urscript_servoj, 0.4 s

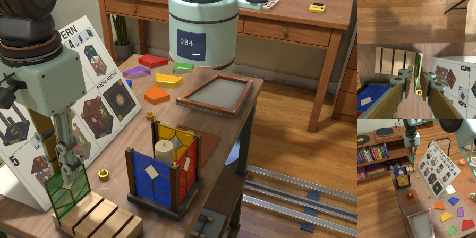R joints -7 56 62 0 62 16, 1025 113 996, 0 0 -100, -16 -99 0, 20. Torso joints 164. Camera 1380 516 1472, -73 -34 -60, -41 91 -1
servoj([-0.1136, 0.9829, 1.0779, 0.0001, 1.0818, 0.2721])
rq_move(226)
set_torso([0.164])

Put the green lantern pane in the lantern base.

servoj([-0.1134, 0.9834, 1.0755, 0.0005, 1.0846, 0.2717])
rq_move(255)
